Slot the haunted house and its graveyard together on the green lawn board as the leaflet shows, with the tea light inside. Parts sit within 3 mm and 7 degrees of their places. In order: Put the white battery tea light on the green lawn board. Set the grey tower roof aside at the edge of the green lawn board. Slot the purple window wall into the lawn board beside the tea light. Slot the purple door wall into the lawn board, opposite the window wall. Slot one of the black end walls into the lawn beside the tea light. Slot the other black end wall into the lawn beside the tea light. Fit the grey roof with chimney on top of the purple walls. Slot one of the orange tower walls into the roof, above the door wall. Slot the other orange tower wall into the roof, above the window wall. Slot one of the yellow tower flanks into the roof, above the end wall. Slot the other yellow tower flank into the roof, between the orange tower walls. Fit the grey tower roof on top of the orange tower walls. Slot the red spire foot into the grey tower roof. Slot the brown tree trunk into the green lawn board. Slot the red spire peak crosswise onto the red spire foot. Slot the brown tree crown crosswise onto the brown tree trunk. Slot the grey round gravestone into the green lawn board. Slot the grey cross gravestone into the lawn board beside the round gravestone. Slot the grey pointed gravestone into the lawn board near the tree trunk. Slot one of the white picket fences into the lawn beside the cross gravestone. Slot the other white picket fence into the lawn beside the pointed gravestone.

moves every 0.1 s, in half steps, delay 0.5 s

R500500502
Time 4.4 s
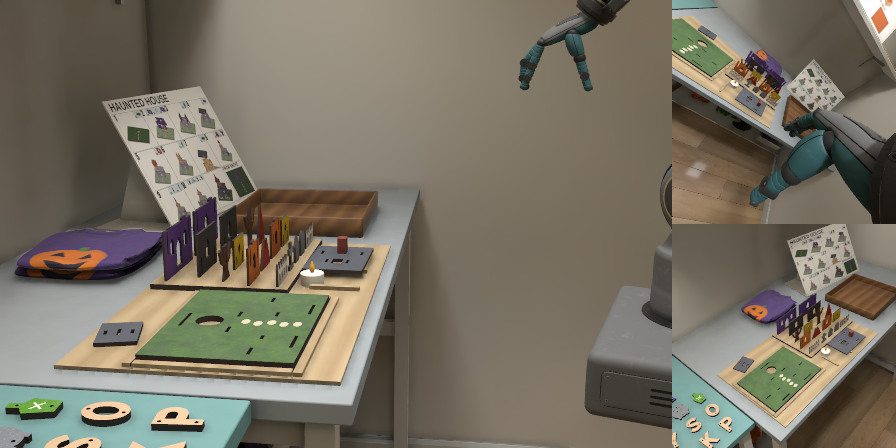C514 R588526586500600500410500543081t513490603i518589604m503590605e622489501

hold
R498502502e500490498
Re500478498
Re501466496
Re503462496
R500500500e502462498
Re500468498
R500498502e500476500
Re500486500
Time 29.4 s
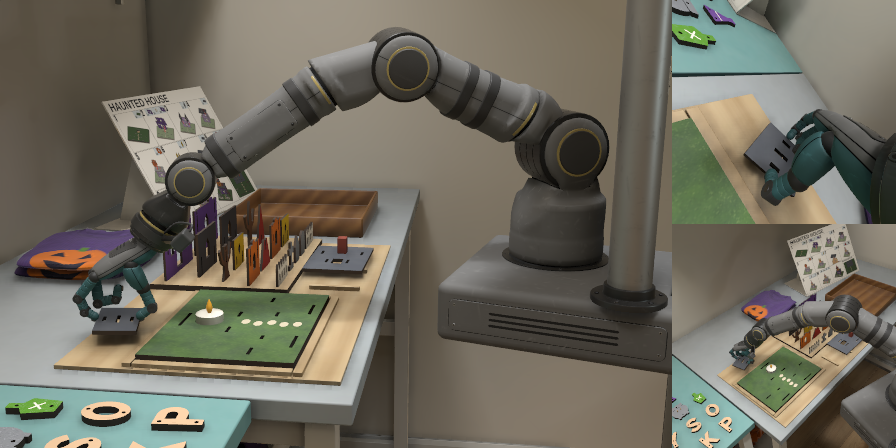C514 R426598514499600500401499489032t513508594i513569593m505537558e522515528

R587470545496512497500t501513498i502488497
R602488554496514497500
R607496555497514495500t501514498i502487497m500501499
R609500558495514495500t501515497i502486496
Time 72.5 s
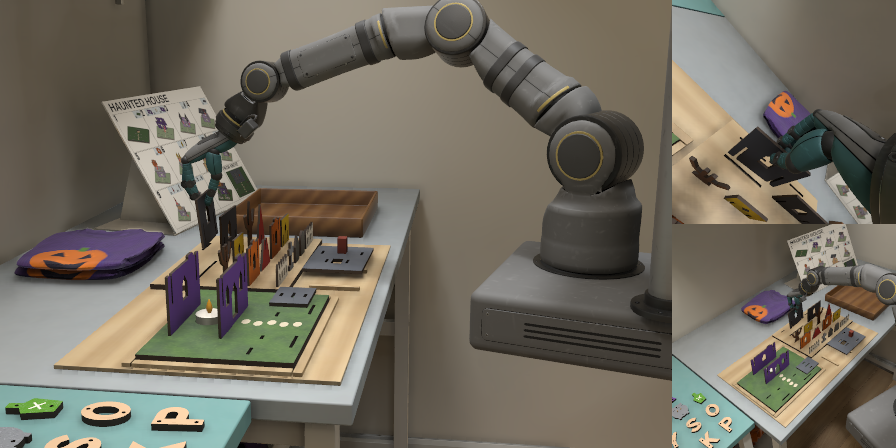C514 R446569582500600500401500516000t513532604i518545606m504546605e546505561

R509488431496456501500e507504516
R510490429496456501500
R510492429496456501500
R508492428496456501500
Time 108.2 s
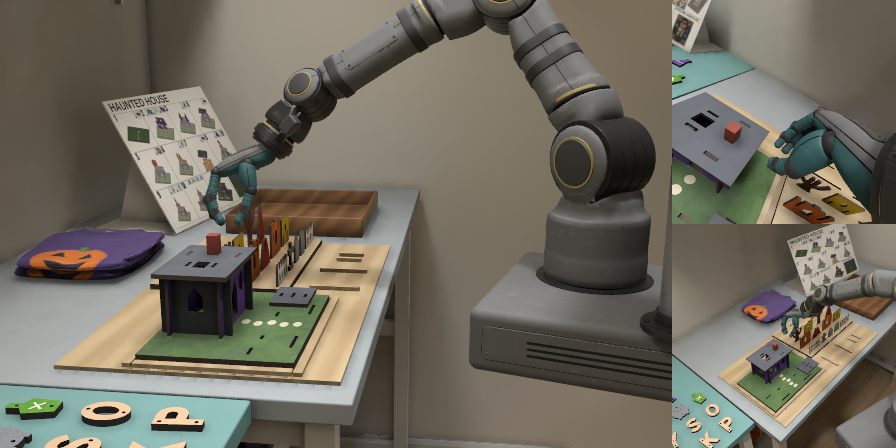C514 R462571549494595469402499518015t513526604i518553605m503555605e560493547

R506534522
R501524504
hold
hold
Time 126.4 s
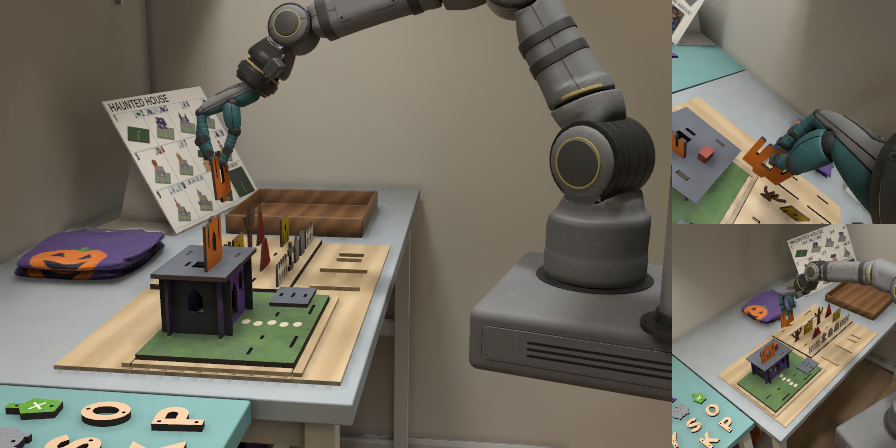C514 R456548548496599483401499517000t513531605i518543606m503544605e560489538

R483554440
R493584474
R499588496
R502576502
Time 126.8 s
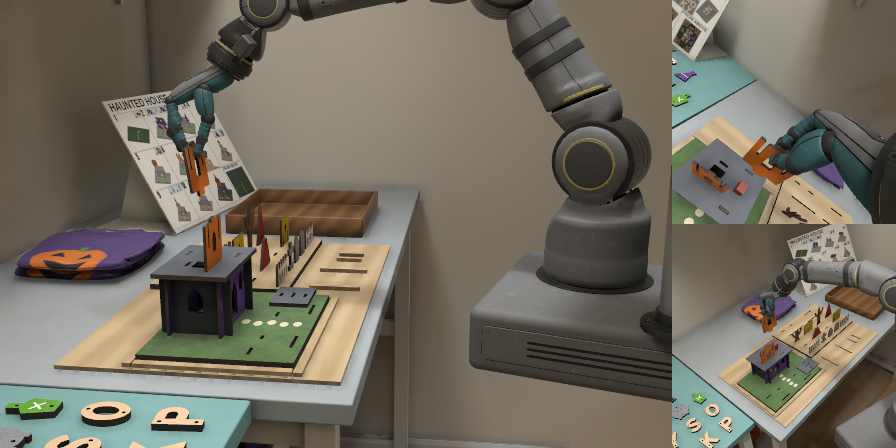C514 R451542527501598482402504517000t513531605i518543606m503544605e555489531

R500552502
R498534502
R498516502
hold
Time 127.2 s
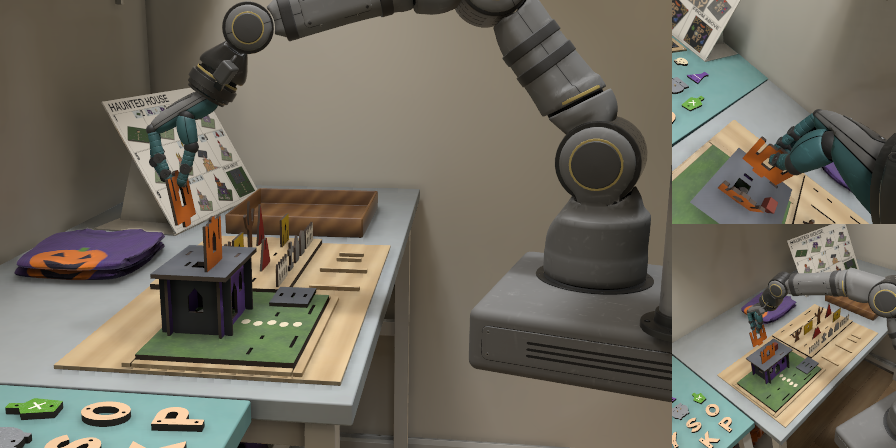C514 R448553517504598482402507517000t513531605i518543606m503543605e550491527

hold
hold
hold
hold
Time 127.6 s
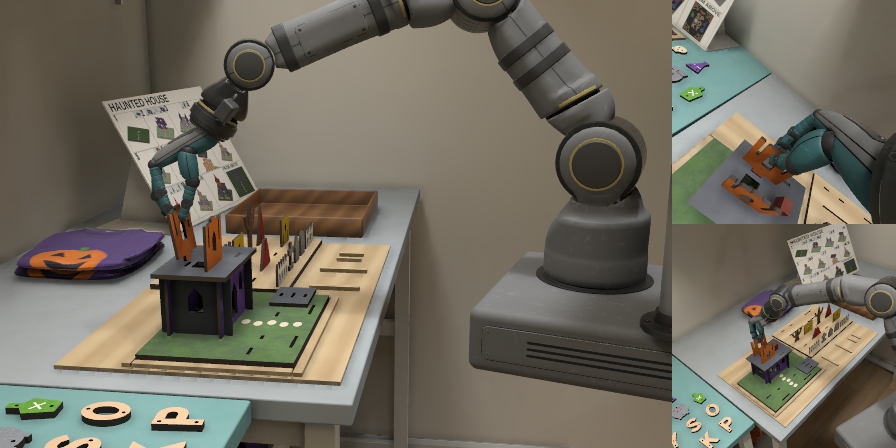C514 R447562517503598482402507517000t513531605i518543606m503543605e548493528

hold
hold
hold
R501500504
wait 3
R498502502498500498500
R497506504497500493500
R497508506
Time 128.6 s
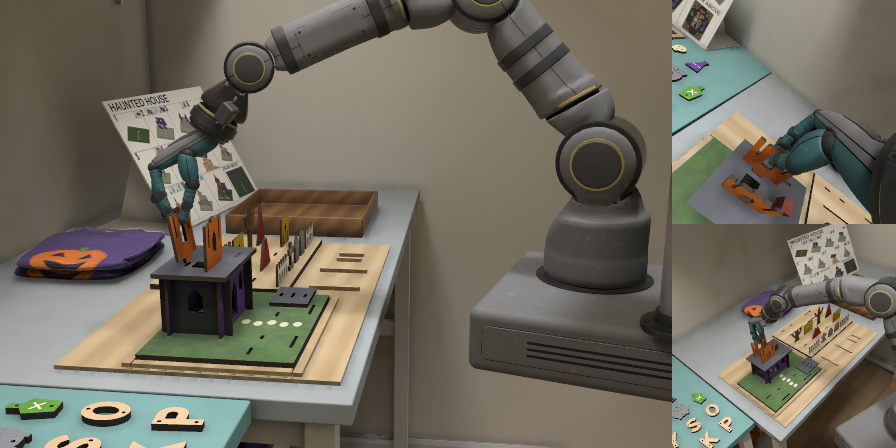C514 R447563517503598482402506517000t513531605i518543606m503543605e547493528

R497506504
R498504502
hold
R497504504t500508498m501499500
R497504504
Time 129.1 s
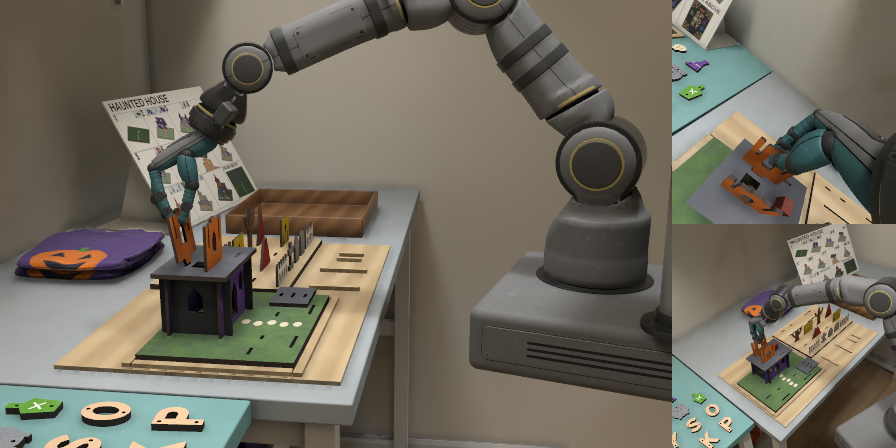C514 R447563517505598481402508517000t513531605i518543606m503543605e546494528

R495504503
R495504503
R498506502m500497499
R502508502
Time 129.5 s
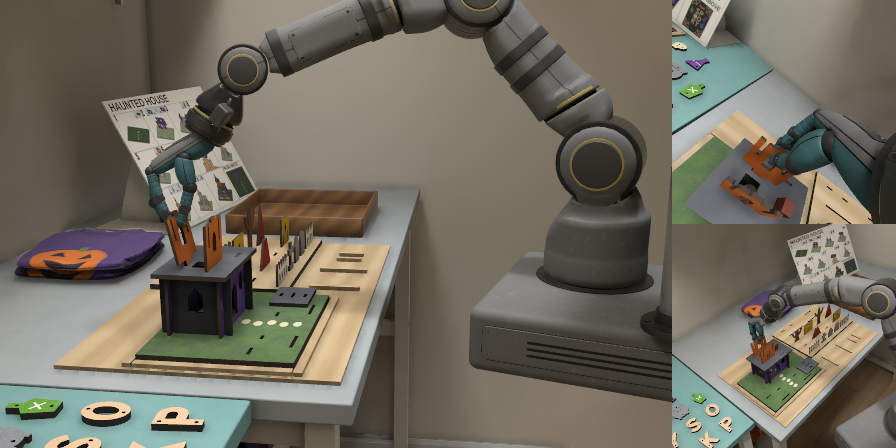C514 R447564517506598481402509517000t513531605i518543606m503543605e545495529

hold
hold
hold
hold
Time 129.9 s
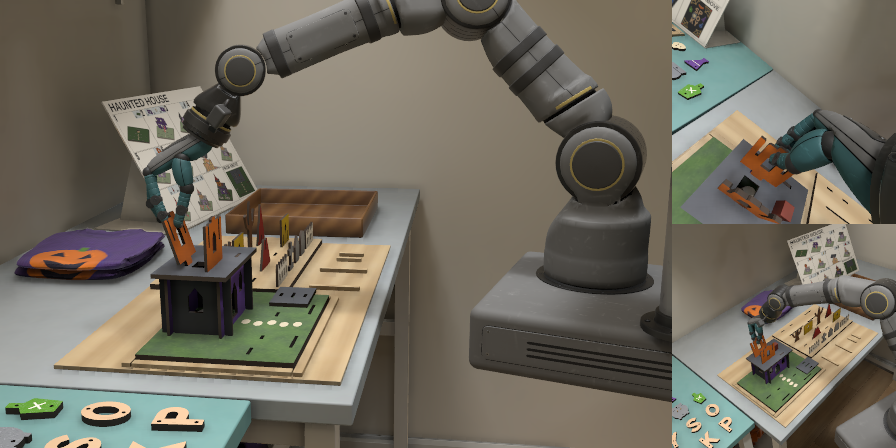C514 R446564518506598481402509517000t513532605i518544606m504544606e545495529

hold
R500496502
R502492502
R504490501
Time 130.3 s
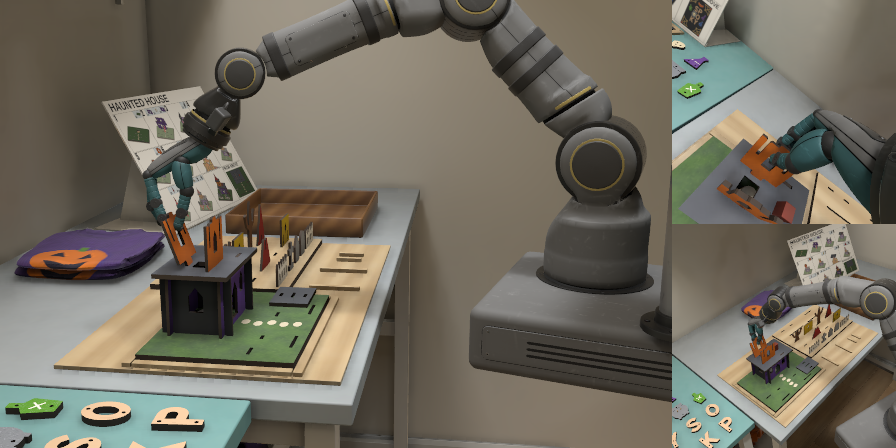C514 R446565518506598481402510517000t513532605i518544606m504544606e544495529

R508490500
R508494500
hold
hold
hold
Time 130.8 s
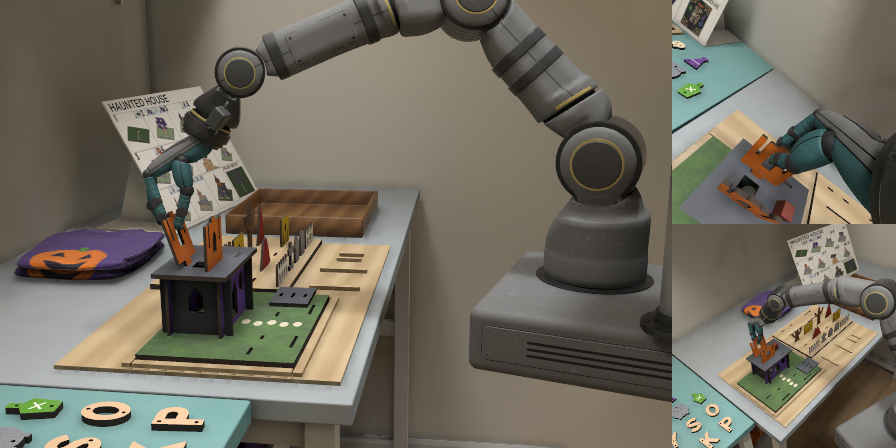C514 R446565518506598481402510517000t513531605i518544606m504544606e545495529

hold
hold
hold
R504498499503502507500
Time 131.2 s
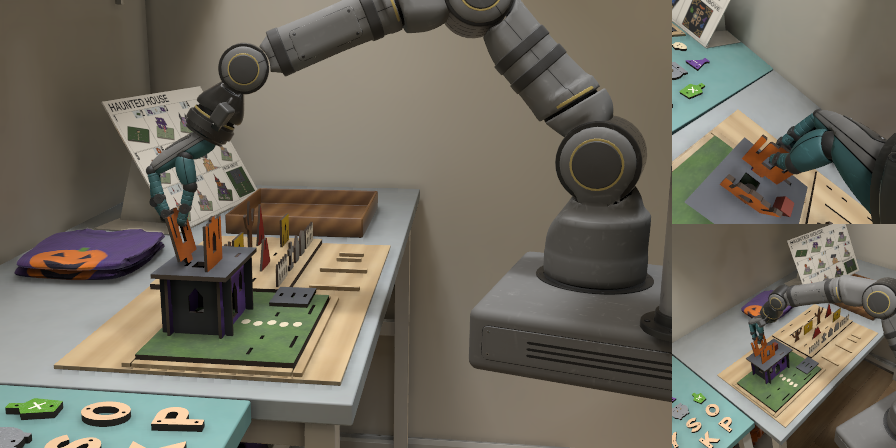C514 R447564518506598481402510517000t513531605i518544606m504544606e546494529

R507498497504504511500
R509496498504504511500
R504498499
R500500502
R498502502
R498504502
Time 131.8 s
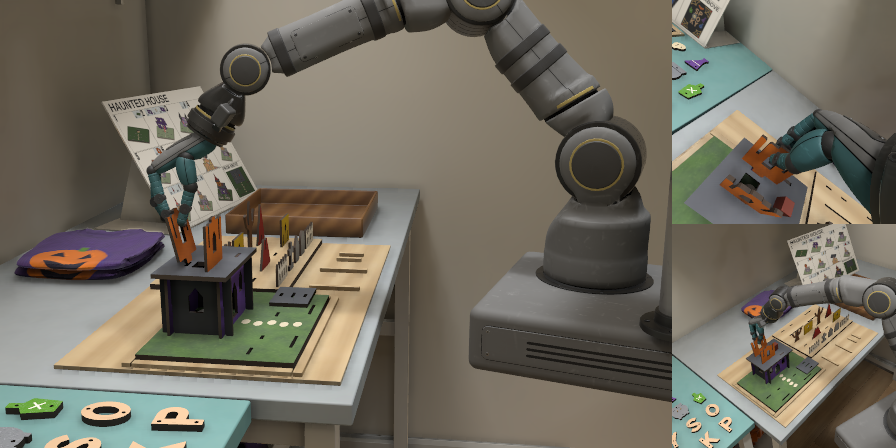C514 R447564517504598482402507518000t513531605i518544606m504544606e546494528

hold
R498502502t502507498m500496498
R495500503
R495500503
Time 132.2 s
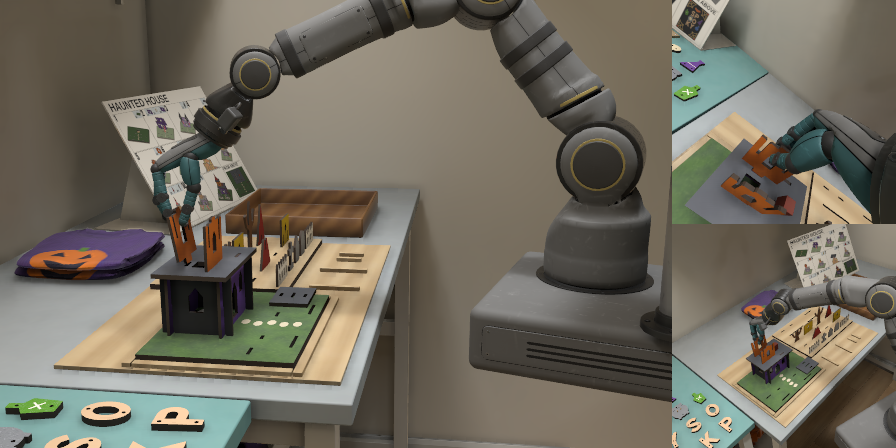C514 R448563517500599483402503519000t513531605i518544606m504544606e548492527

R495502503
R498504502
R500504500
R502504500
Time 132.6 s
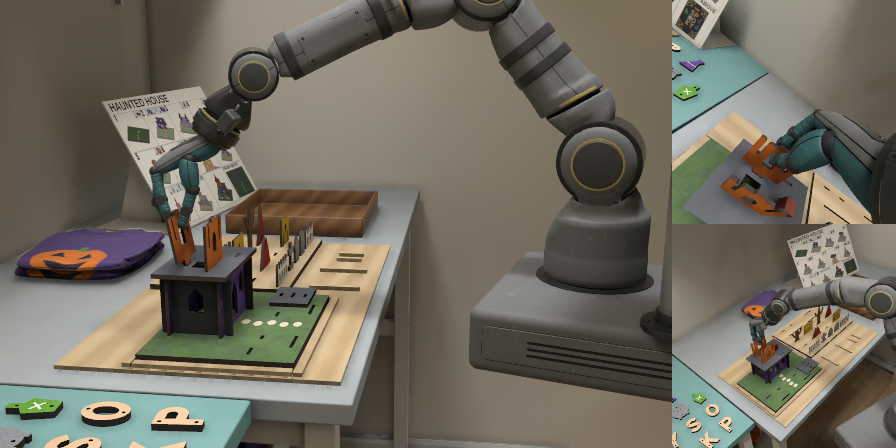C514 R447564517500599483402504519000t513531605i518544606m503544606e548492527

hold
hold
R502500500
R502496500
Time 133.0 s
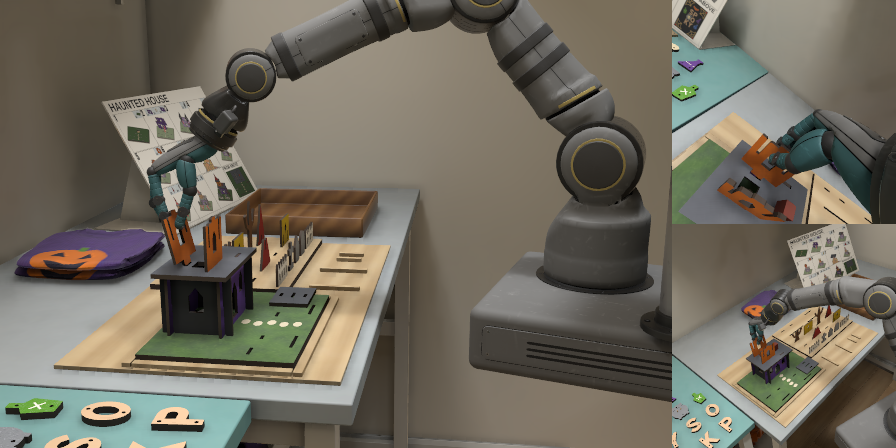C514 R446564517500599483402503519000t514531605i518544606m503543606e547493527

R506492499
R508492500
R508494502
Rt500507497m500498498
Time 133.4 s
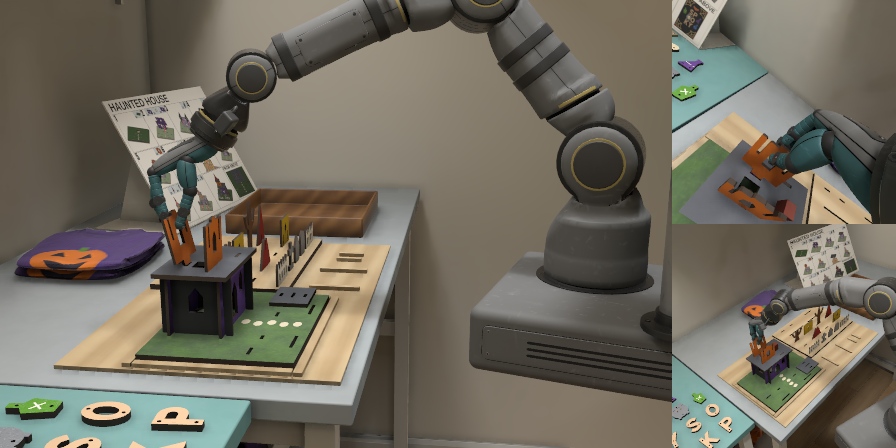C514 R446564517500599483402503519000t514531605i518544606m503543606e547493527

hold
hold
hold
hold
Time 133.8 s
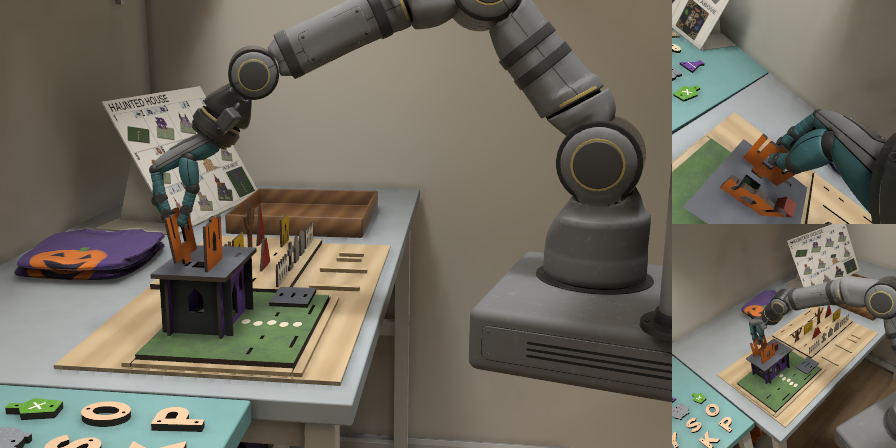C514 R448563517500599483402504519000t514531605i518544606m503543606e548492527

hold
R500500502494496499500
R500502502488490498500
hold
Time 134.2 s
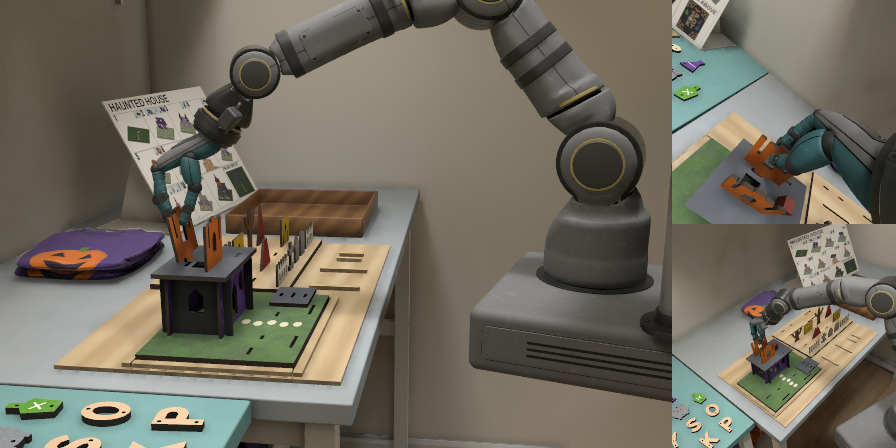C514 R448563517500599483402504519000t513531604i518544606m503543605e548492527

hold
R500500502498498500500
R500502502
R500504502
hold
